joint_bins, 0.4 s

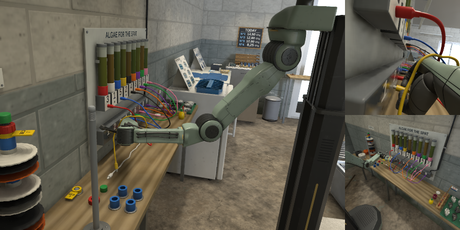R joints -23 36 55 -74 -93 120, 759 20 876, 50 -49 -72, -12 -86 50, 0, tips 21 41 128, 25 67 131, 8 54 77, -13 51 69. Torso joints 593. Camera 252 1183 1400, 20 -93 -31, -97 -23 5

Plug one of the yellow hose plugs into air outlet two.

130 145 99 132 125 135 0 128 129 128 128 128 128 128 128 127 127 128 128 128
